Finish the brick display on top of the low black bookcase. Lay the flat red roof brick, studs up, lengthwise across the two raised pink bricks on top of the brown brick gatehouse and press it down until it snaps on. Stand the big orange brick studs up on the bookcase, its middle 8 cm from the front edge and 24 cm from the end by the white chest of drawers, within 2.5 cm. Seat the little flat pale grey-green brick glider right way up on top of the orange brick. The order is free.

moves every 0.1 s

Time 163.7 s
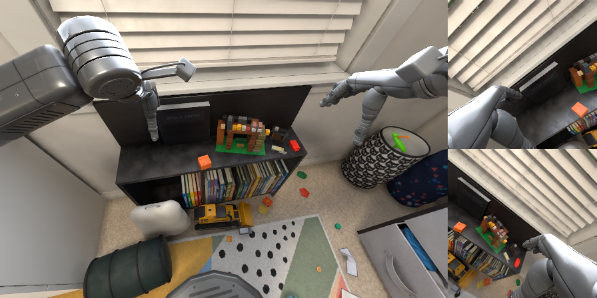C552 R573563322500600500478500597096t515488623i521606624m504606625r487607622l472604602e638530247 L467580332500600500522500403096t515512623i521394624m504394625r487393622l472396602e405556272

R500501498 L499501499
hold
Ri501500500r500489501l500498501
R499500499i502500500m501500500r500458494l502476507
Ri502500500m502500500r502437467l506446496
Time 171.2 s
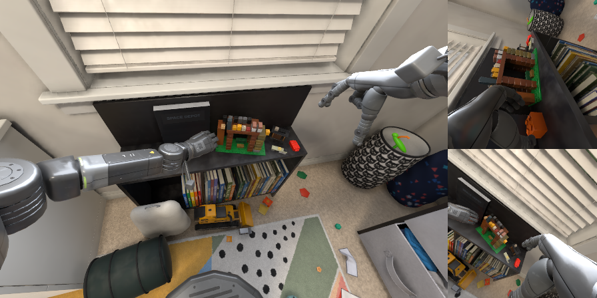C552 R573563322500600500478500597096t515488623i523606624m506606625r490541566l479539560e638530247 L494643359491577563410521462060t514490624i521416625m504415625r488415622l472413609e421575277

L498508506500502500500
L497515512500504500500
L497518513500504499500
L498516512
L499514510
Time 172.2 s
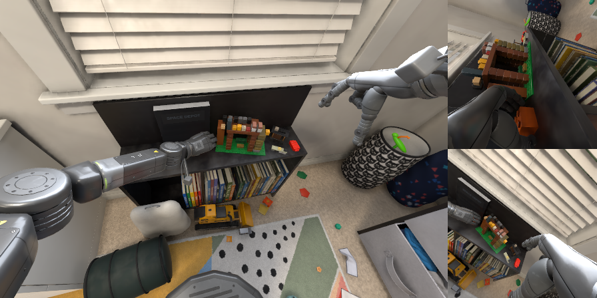C552 R573563322500600500478500597096t515488623i523606624m506606625r490541566l479539560e638530247 L493652367494577563408521466060t514490624i521416625m504415625r488415622l473413609e429583277

Lt501491500i500508500m500508500r500508500l500509500
Lt500488500i500512500m500512500r500512500l500512500
Lt500497500i500501500m500501500r500506500l500505500
Lt501488498i500506499m500503499r500505500l500504500
Lt502475494i500511498m500506498
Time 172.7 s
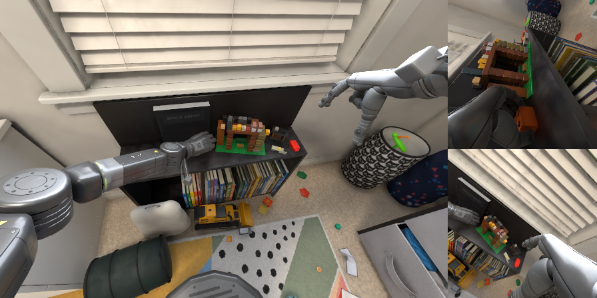C552 R573563322500600500478500597096t515488623i523606624m506606625r490541566l479539560e638530247 L493652367494577563408521466041t515479624i521424625m504423625r488427622l472425609e429583277

L500499499t503467490i500518496m500510497
L500493497500499500500t502470491m500510498
L499486495500498500500t502470490i499520495m500513497r500503500l500502500
L493483491501496500500t502470490
L485485487500494500500r500505499l500502500e477481498
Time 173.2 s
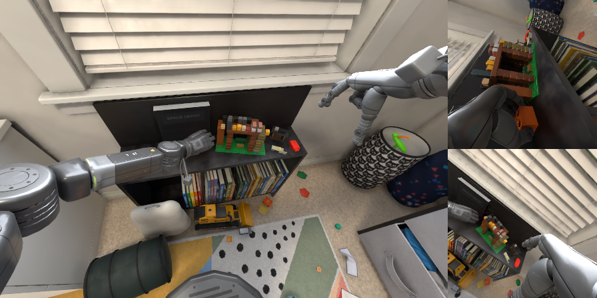C552 R573563322500600500478500597096t515488623i523606624m506606625r490541566l479539560e638530247 L491646364491577563410521462039t516478624i521425625m504424625r487429622l472427609e424579277

L473491483500492500500t501471491i500518496m501511497r500505499e471485493
L466497481500491500500t501473492i500517497m501510498
L465501481500491500500t501475493i500516497r500502500
L468501483500492500500t500476493i499515497m500509498r501500500
L473504486500493500500t500478494i499514497
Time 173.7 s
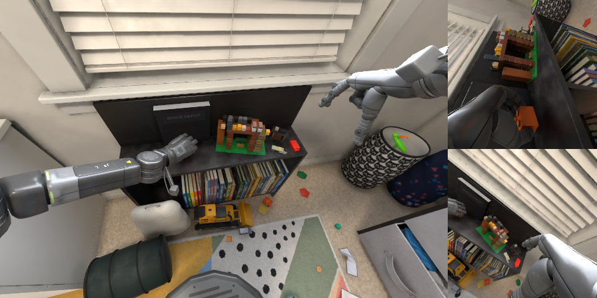C552 R573563322500600500478500597096t515488623i523606624m506606625r490541566l479539560e638530247 L474645355481577561417521448039t516478624i521425625m504424625r488431621l472428609e409577270

L479506489500494500500t500479495i499513498m500508498
L488510494500496500500t500480495
L496513497500497500500t500480495i500512498
L499510499t500481495
hold
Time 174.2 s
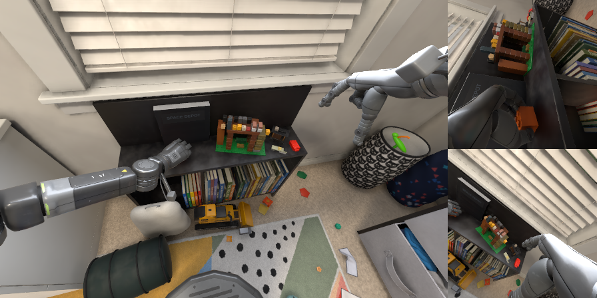C552 R573563322500600500478500597096t515488623i523606624m506606625r490541566l479539560e638530247 L469649352478577559420521443039t515479624i521425625m504424625r488431621l472428609e406582266

L500500500
Lt500479495
Lt500478494i499513497
hold
L499503500
L499506500t501477494m500509498r500501500
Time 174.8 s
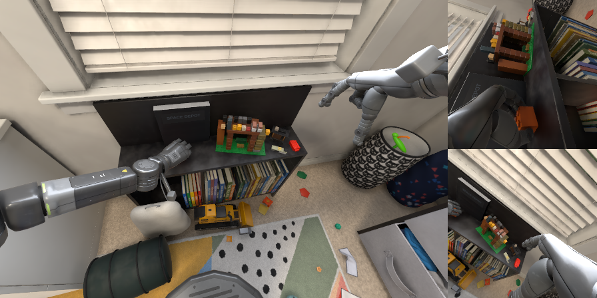C552 R573563322500600500478500597096t515488623i523606624m506606625r490541566l479539560e638530247 L469650353478577560420521443039t515479624i521425625m504424625r488431621l472428609e406582266

L500508499
L500507499
L500505499
hold
Lt501488498i500507499m500505499
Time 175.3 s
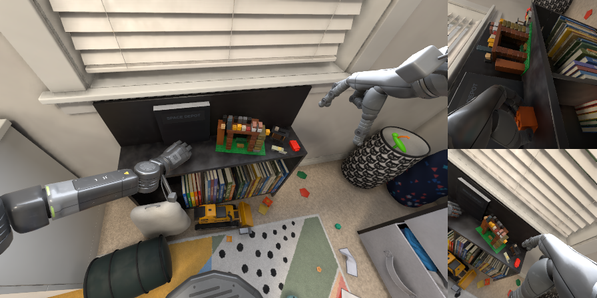C552 R573563322500600500478500597096t515488623i523606624m506606625r490541566l479539560e638530248 L469652353478577560420521443039t515479624i521425625m504424626r488431621l472428609e407584265

Lt501500500i500501500m500501500r500501500
Lt500501500i500499500m500499500r500499500l500499500
Lt500501500i500498500m500498500r500498500l500498500
Lt500501500i500498500m500498500r500497500l500497500
Lt500502500i500497500m500497500r500496500l500496500
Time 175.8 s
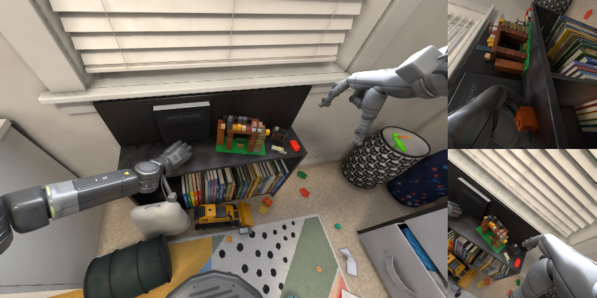C552 R573563322500600500478500597096t515488623i523606624m506606625r490541566l479539560e638530248 L469652352478577560420521443045t515481624i521423625m504421626r488429621l472426609e407584265

Lt500508500i500493500m500494500r500488500l500490500
Li500495500m500496500r500488500
Li500498500m500499500r500492500l500493500
hold
Lm500501499
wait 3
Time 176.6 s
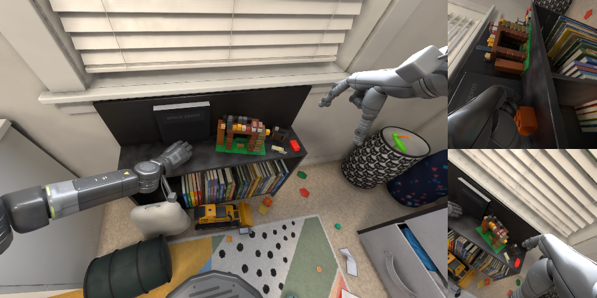C552 R573563322500600500478500597096t515488623i523606624m506606625r490541566l479539560e638530247 L469652352478577559420521443057t514489624i521418625m504418625r487417621l472415609e407584265

R505512498500503500500t500503501i500494501m500497500 L500492499e497485505
R509523498501506500500t500508501i500489501m500492500 L500482498
R511530498501508501500t500512501i500486501m500488500e505517494 L498475497
R512532498501509501500t500511500i501488500m500488500e502494484 L496473495499499499500
R514534500501511501500t500511500i501489500m500488500e500487485 L487473492498497496500
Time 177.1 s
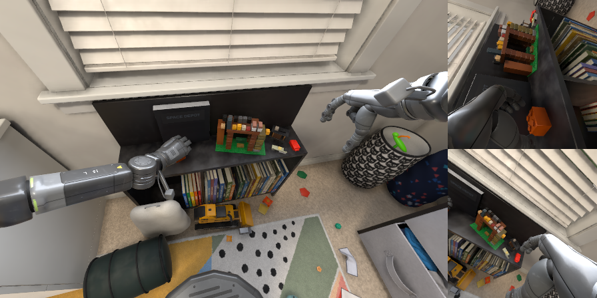C553 R577574322498600501488499599077t515500624i523590626m506594625r490541566l479539560e640535244 L469642351478578559421521443057t514489624i521418625m504418625r487417621l472415609e403576266

R515538506501515501500t500512500i500489500m500488500e500498498 L474476486495494492500
R515538514501518501500t500514500i500490500m500488500e501515512 L462483482492492489500
R513533519501518502500t500511500i500495500m500490500 L458488481491491487500
R511529522501518502500t500503500i500497500m500495500 L457491480491490486500
R510527523502518501500t500502500m500497500 L457492480491490486500
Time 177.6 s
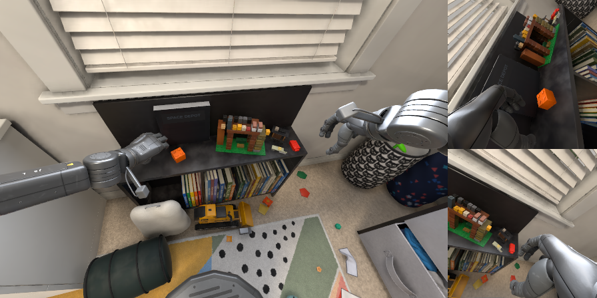C552 R585592331496600503519498598047t515516624i524578626m506578625r490540566l479539560e641545250 L450633342487588545435527429057t514489624i521418625m504418625r487417621l472415609e388567254

R510526523502518501500t500504499i500495499m500497499r500500499l500500499 L457493480491491487500
R510525524502519501500t500501500i500499500m500499500r500499500 L457492480491491487500e480472472
R509525523501519501500t500504500i500498500m500498500 L458492480491491487500e483470474
R508526523501518502500t500499500i500502500m500501500l501500500 L460493482492491488500e487470477
R509526524501518502500 L466496484493492490500
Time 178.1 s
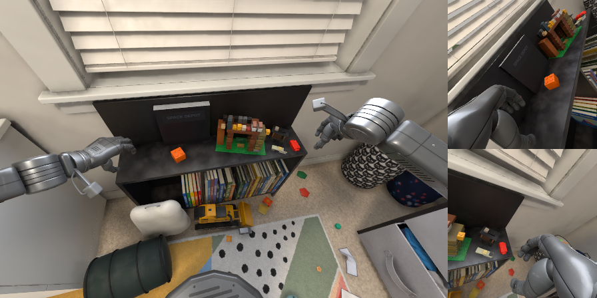C553 R590606344494600507551497586041t515519624i524575625m506575625r490540566l479539559e635572262 L429629331503595530455528415057t514489624i521418625m504418625r487417621l472415609e378555238

R510525524502518501500r500501500 L471496487494494492500
R509526524502518501500 L481498490496496494500
R509525524502518501500 L491499496
R509525524501518501500
R510525524501519502500
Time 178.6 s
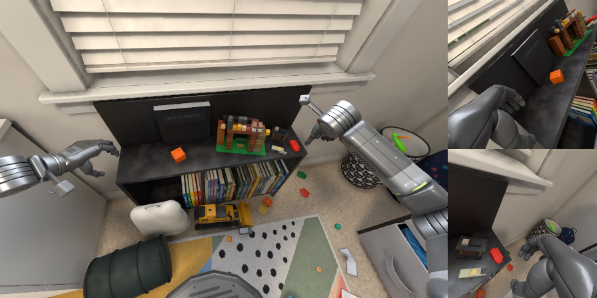C552 R596620358494599511577497563044t515517624i524576625m506577625r490540566l479539559e623587271 L420627327510596525464527411057t514489624i521418625m504418625r487417621l472415609e376548234

R509525523502518502500
R508526523502518501500
R506527522502518501500
R503529520502517501500e474508520
R501528516502514501500
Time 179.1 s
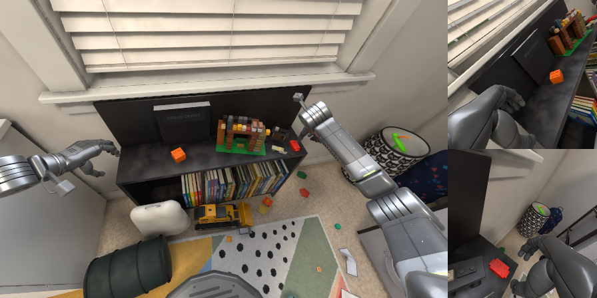C552 R599634370495599515594499534044t515517624i524576625m506577625r490540566l479539559e609595281 L420627327510596524464526411057t514489624i521418625m504418625r487417621l472415609e376548234

R499523512501512501500
R498516507501508501500
R499508503
hold
R500500499
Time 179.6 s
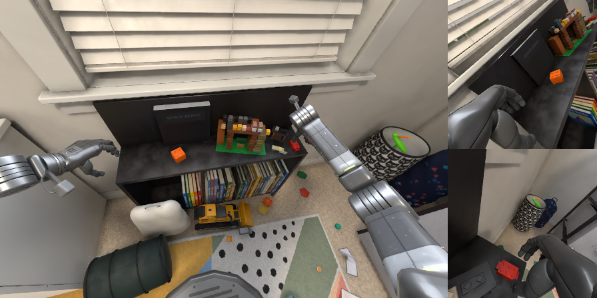C553 R599641374496598517597500523044t515517624i524576625m506577625r490540566l479539559e603597285 L420627327510596524464526411057t514489624i521418625m504418625r487417621l472415609e376548234

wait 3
L502502499
hold
hold
L501501499
R500500499500501500500
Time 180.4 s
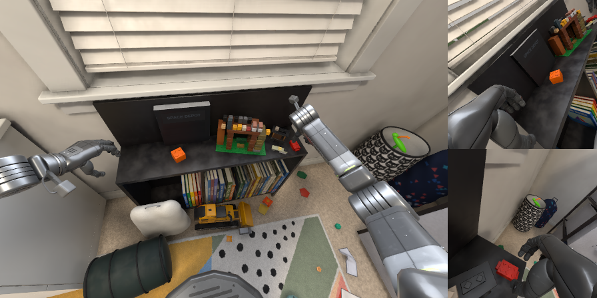C553 R599641374496598517597500523044t515517624i524576625m506577625r490540566l479539559e603597285 L420627327510596524464526411057t514489624i521418625m504418625r487417621l472415609e376548234

R501502500
R502510502
R504519503500501500500
R503523503
R501522503
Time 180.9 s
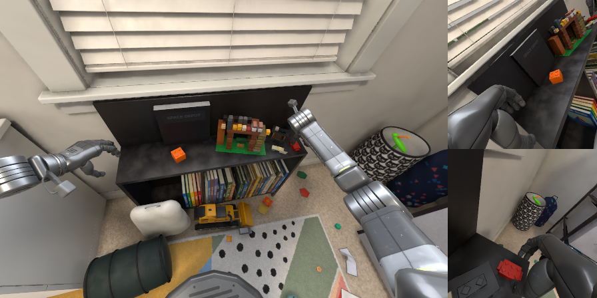C553 R600648375496599517598500521044t515517624i524576625m506577625r490540566l479539559e600599285 L420627327510596524464526411057t514489624i521418625m504418625r487417621l472415609e376548234

R499519502
R499514501
R500508500
hold
hold
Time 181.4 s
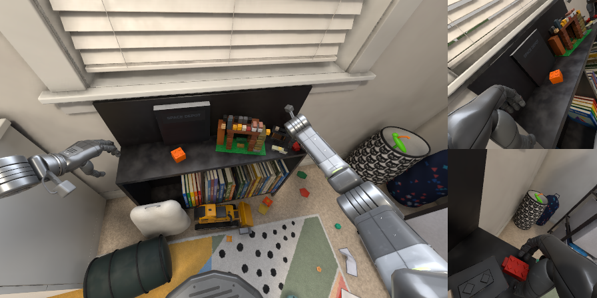C553 R600654376497599517598500521044t515517624i524576625m506577625r490540566l479539559e598600286 L420627327510596524464526411057t514489624i521418625m504418625r487417621l472415609e376548234

R500500500
Rt500503500i500498500m500498500
Rt500508500i500492500m500492500
Rt500512500i500488500m500489500
Rt500501500i500498500m500498500
Rt501507499i499498499m500498499r500500499l500500499
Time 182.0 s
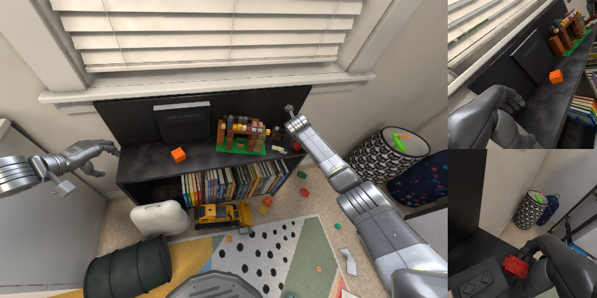C553 R600654376497599517598500521031t515523624i524569625m506570625r490540566l479539559e597600286 L420627327510596524464526411057t514489624i521418625m504418625r487417621l472415609e376548234

Rt502520495i499492498m500492497r500500497l500500498
Rt503532489i498484496m500485495l500500497
Ri498484495m500485494r500500497
R500499499t503531488i498482495m499483494r500500497l501501497
R501492498r500500497
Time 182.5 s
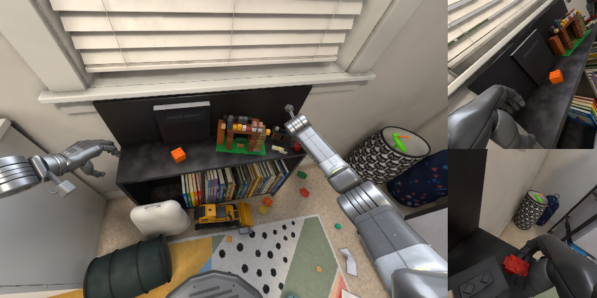C553 R600653376497599517598500521025t516527624i524568625m506568625r490540561l479540555e598600286 L420627327510596524464526411057t514489624i521418625m504418625r487417621l472415609e376548234

R501483497500499500500i498483495m499484494r500500497l500501498
R500473495500497500500r500500497l500500498
R499467494500496500500t503530488i498485495m499485494l500500498
R493463494500491500500t502528489m499486494r499501498l500501498e518486497
R486463495500486500500t502527490m500487495
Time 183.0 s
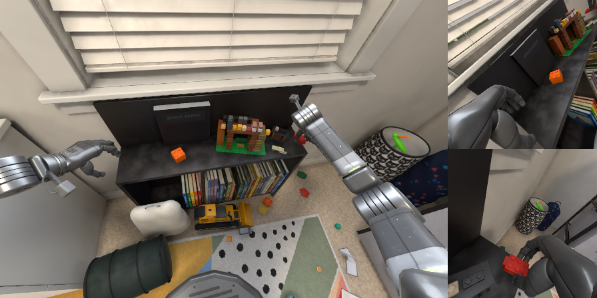C552 R598637374495598517595499531025t515527624i523568625m506568625r490541558l479541552e605597284 L420628327510596524464526411057t514489624i521418625m504418625r487417621l472415609e376549234

R481468497500483500500i499486496r500501498
R479476499500482500500r500501499l500501499
R478479500500482501500
R478479499500482501500
R477479499500481500500r500501499
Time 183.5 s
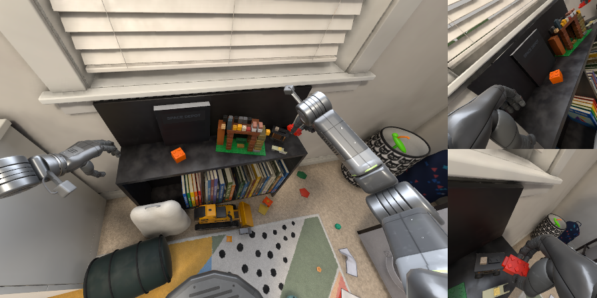C552 R586623373490598514579500561026t515527624i524567625m507568625r490542557l478542551e610593283 L420628327510596524464526411057t514489624i521418625m504418625r487417621l472415609e376549234

R478479500500481500500
R478479500500482500500
R477480500500482500500
R477480500500482500500
R477480499500482501500e500489507
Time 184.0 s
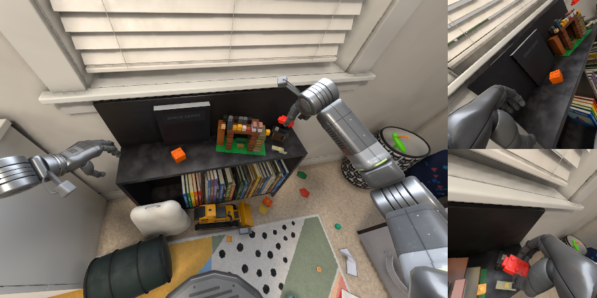C552 R573612373486599510554500584026t515527624i524567625m507568625r490542556l478542551e611589284 L420628327510596524464526411057t514489624i521418625m504418625r487417621l472415609e376549234

R475484499500482501500e499490508
R472487499500481500500
R470492498500481500500
R468496497500482501500
R468500496500483501500
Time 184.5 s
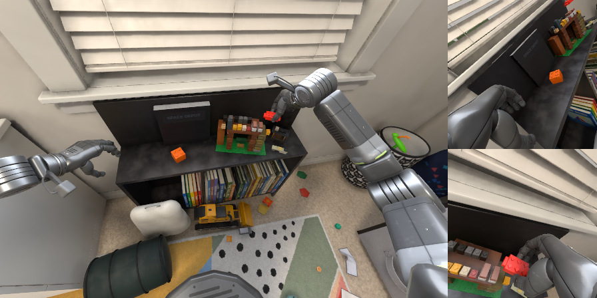C553 R557607372483599504522500597026t515527624i524567625m507568625r490542556l478542551e608587288 L420627327510596524464526411057t514489624i521418625m504418625r487417621l472415609e376548234

R470503497500485500500
R474504497500488500500
R480503498500491500500
R489502498501494501500
R497501499
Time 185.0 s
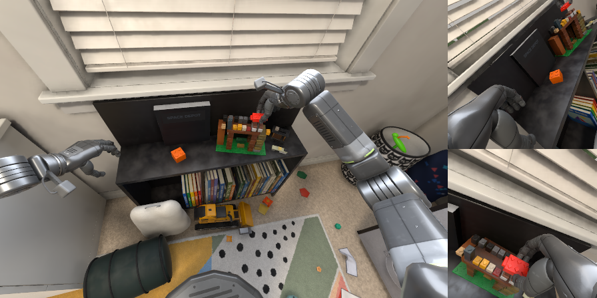C553 R547608371483598501505500600026t515527624i524567625m507568625r490542556l478542551e604589290 L420627327510596524464526411057t514489624i521418625m504418625r487417621l472415609e376548234

R501500499500500500500
hold
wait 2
Rt503526491m499487495
R500501499
hold
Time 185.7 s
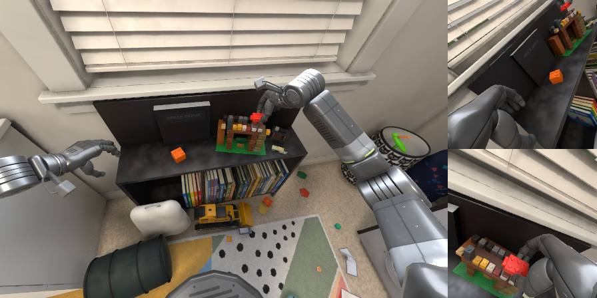C553 R547608371483599501505500600026t516527624i524567625m507568625r490542556l478542551e604589290 L420627327510596524464526411057t514489624i521418625m504418625r487417621l472415609e376548234

hold
R501501499
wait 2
R502505499500501500500
R504510499500502500500
R504511499500502500500
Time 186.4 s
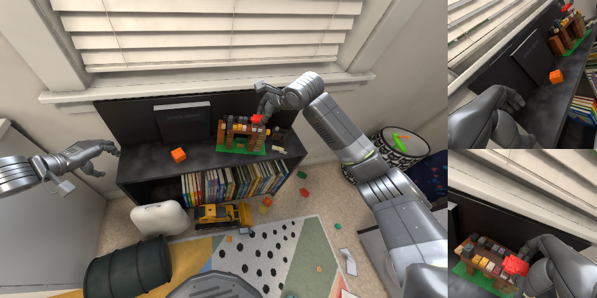C553 R548610371483599501506500600026t516527624i524567625m507568625r490542556l478542551e605589289 L420627327510596524464526411057t514489624i521418625m504418625r487417621l472415609e376548234

R502508499
R501506499
R500506499
R500507499
R500508499
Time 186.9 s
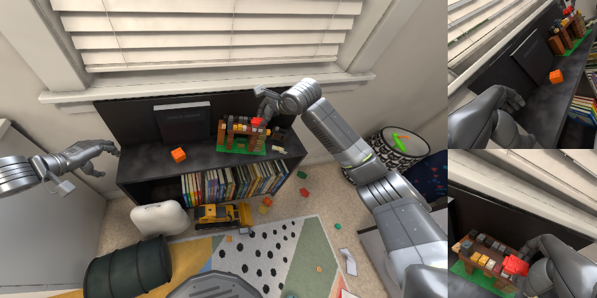C552 R548613371483599501507500600026t516527624i524567625m507568625r490542556l478542551e605591288 L420627327510596524464526411057t514489624i521418625m504418625r487417621l472415609e376548234

R500510499
R500512499
R500515499t502528490
R500517499t502530489i498485496m499486495
Rt503532488m499486495
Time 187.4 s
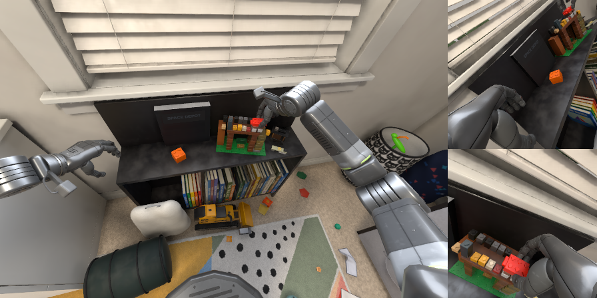C552 R548614372482598503507499600025t516527624i524567625m506567624r490542556l478542551e605592289 L420628327510596525464527411057t514489624i521418625m504418625r487417621l472415609e377549235

hold
R501517499
hold
R500516499
R500509499
R500502499
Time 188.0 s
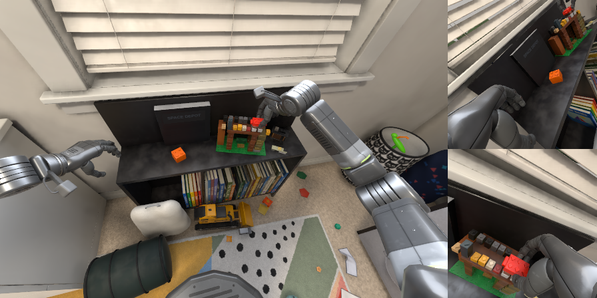C552 R548614372482598502507499600025t516527624i524567625m506567624r490542556l478542551e605592289 L420628327510596524464526411057t514489624i521418625m504418625r487417621l472415609e377549235

R500498499
R500495498e502492503
R500495498t503531488
Rt503529489 L501500498500500500500
Rt502527490i498486496m499487495
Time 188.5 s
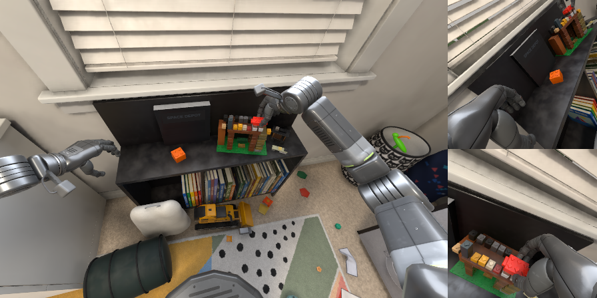C553 R548612371483599501507500600026t516527624i524567625m506568625r490542556l478542551e605590288 L420627326510596524464526411057t514489624i521418625m504418625r487417621l472415609e376548234

Rt502526491i498487496
Rt502525491m500488495
R500503499
R500507499t502520494i499490497m500490496
Rt501508498i500496499m499496499
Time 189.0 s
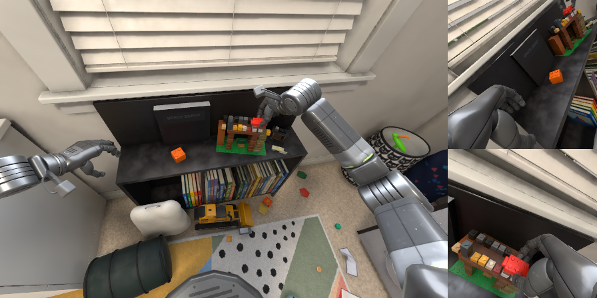C552 R548613371483599501507500600026t515526624i524567625m506568625r490542556l478542551e605590288 L420627327510597524464526411057t514489624i521418625m504418625r487417621l472415609e376548234

R500503500t500499500i500501500m499500500
Ri500502500m499501500
Rt500499500i500502500m500502500
Rt500499500i500503500m500503500
R501502499t500495500i500505500m500505500r500500501l500500501
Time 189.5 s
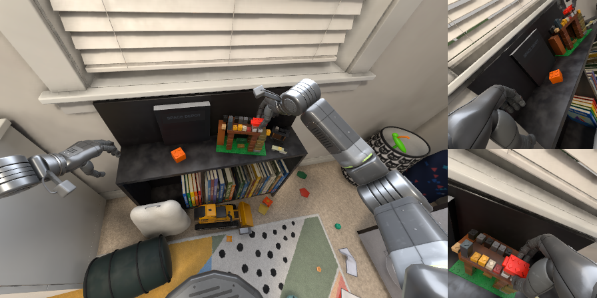C552 R548614371483599501507500600033t515523624i524571625m506571625r490542556l478542551e605590288 L420628327510597524464526411057t514489624i521418625m504418625r487417621l472415609e377548234

Rt500493500i500505500m500506500r500500503l500498504
Rt500495500m501503500r500499504l500499503
Rt500498500m501501500r500498506l501498505
Rr500499504l500500503
Rr500500504l500500503
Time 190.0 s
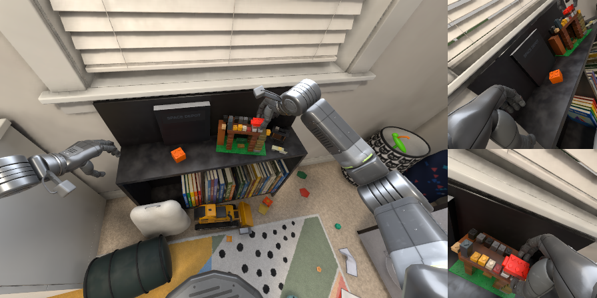C552 R548614371483599501507500600042t515518624i524575625m506575625r490541563l478540557e605590288 L420627327510597524464526411057t514489624i521418625m504418625r487417621l472415609e377548234

Rr500500502l500500502 L501501499
Rr500500502
Rt500501500r500500502
R500500499t500502500i500498500m500498500r500499502l501499502
R500493499t500505500i500495500m500496500
R501483499m500496500
R507476500t500507499r500500499l500500499
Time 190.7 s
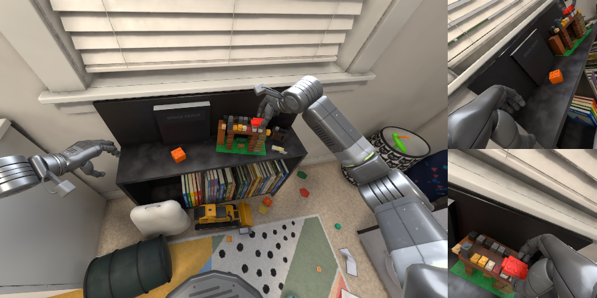C553 R548611371483599501507500600035t515522624i524571625m506572625r490540566l479539560e605589289 L420627326510597524464526411057t514489624i521418625m504418625r487417621l472415609e376548234

R515474500t500501500r499500500l500501500
R530485498t500504500i500497500m500498500r500500499
R544498498500501500500t501511498i499493499m500494499r500500498l500500498
R547514495501504500500t500499500i500501500m500500501r500501500l500499500
R544525491502507499500m500502501r500500501
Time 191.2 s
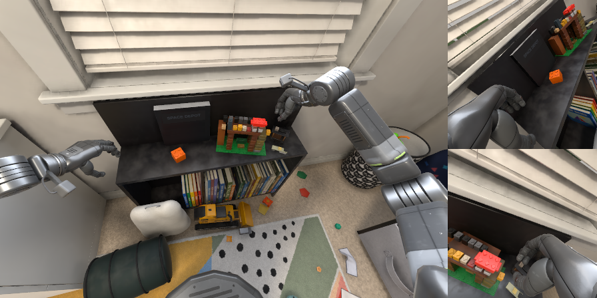C552 R565606370483599502510500600021t516530623i523566625m506567625r490540565l479539558e615585283 L420627327510597524464526411057t514489624i521418625m504418625r487417621l472415609e376548234

R536535487502511498500l500500501
R531542486502514498500m500501500
R526543486502514498500e514503479
R524542487502513498500
R516538495502511498500
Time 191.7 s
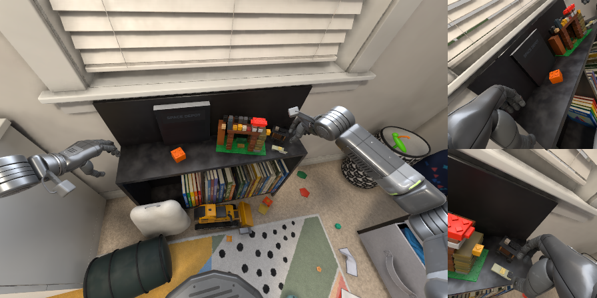C553 R582626364488599509532495595031t515524624i524570625m506570626r490540566l478539560e624587269 L420627327510597524464526411057t514489624i521418625m504418625r487417621l472415609e376548234

R508536503502508498500
R501530507501505499500
R499523508500503499500
R499513506
R499505502501501500500
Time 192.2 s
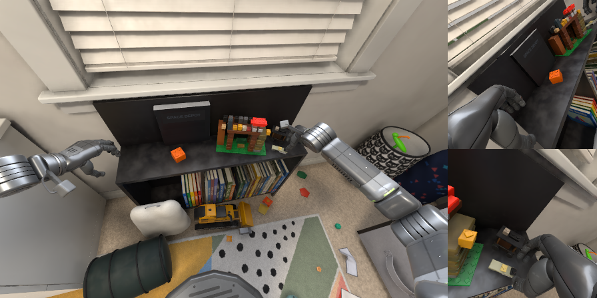C553 R584641367490599511540493591031t515524624i524570625m506570626r490540566l478539560e619595270 L420627326510597524464526411057t514489624i521418625m504418625r487417621l472415609e376548234

hold
R500500499500500500500
hold
hold
R501509500500494500500
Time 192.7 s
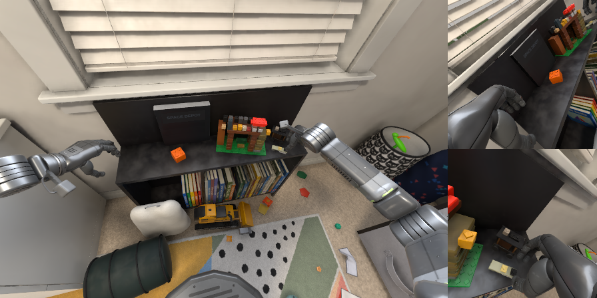C553 R584641367490599512540493591031t515524624i524570625m506570626r490540566l478539560e619595270 L420627327510597524464526411057t514489624i521418625m504418625r487417621l472415609e376548234

R501518502500489500500
R500523502500492500500
R498523502
R498519501
R498514501
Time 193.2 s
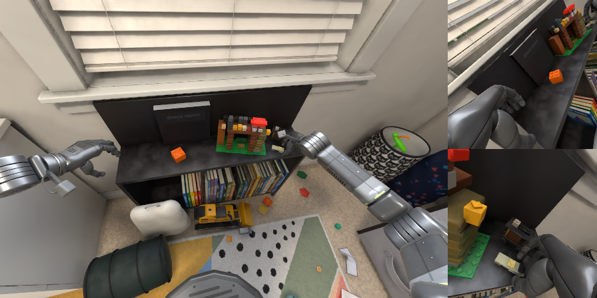C553 R583651368489599510531493595031t515524624i524570625m506570626r490540566l478539560e618597269 L420627326510597524464526411057t514489624i521418625m504418625r487417621l472415609e376548234

R499508500
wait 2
R500500500
Rt500502500i500498500m500497500
Rt500508500i500492500m500494500
Rt500504500i500495500
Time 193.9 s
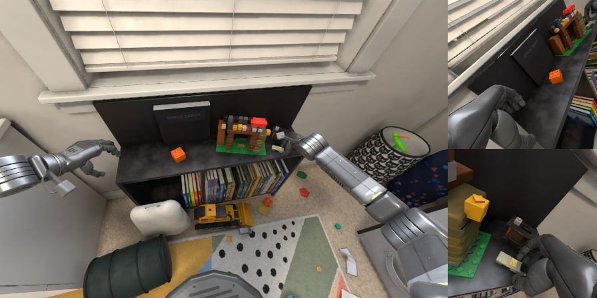C553 R583653368489599511531493595023t515528624i524566625m506566626r490540566l478539560e617598269 L420627327510597524464526411057t514489624i521418625m504418625r487417621l472415609e376548234

Rt500504500i500495500m500494500
Rt500503500i500496500
Rt500499500i500499500m500499499
Rt500505498i499498499m500498498r500500499l501500499
Rt501511497i499496499m500495498r500500497l501500497
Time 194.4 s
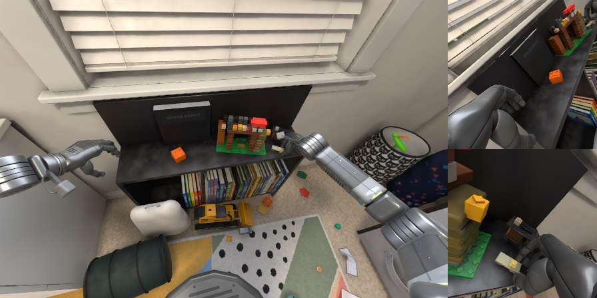C553 R583653368489599511531493595019t515529624i524563625m507563625r490540566l479539559e617598269 L420627327510597524464526411057t514489624i521418625m504418625r487417621l472415609e376548234

R501499499t501514496i499495498m499494498
R501491499i499494498r500500497l501500497
R501482497t501513497i499493498m499493498r500500497
R498475493r500500497l501500498
R492473487500499500500r500500497l500500498e512484498
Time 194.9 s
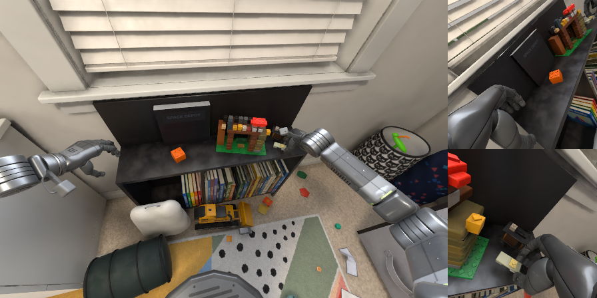C553 R583644366489599511531493595017t515530624i523563625m506562626r490540561l480539555e619596269 L420627326510597524464526411057t514489624i521418625m504418625r487417621l472415609e376548234

R478478478r500500497l500500498
R466484470500498500500
R460490467r500501498l500501498
R457490469500498500500
R454492475
